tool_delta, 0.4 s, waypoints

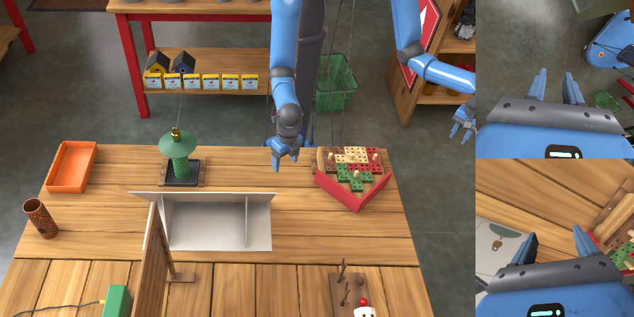R 158 1084 917, 0 100 -1, 83 0 55, 70. L 805 1089 1040, 0 100 0, -70 0 72, 34. Base. Camera 1201, 0 76 65, 100 0 0

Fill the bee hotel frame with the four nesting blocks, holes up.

R517478504500500512500 L500500500 B500500500
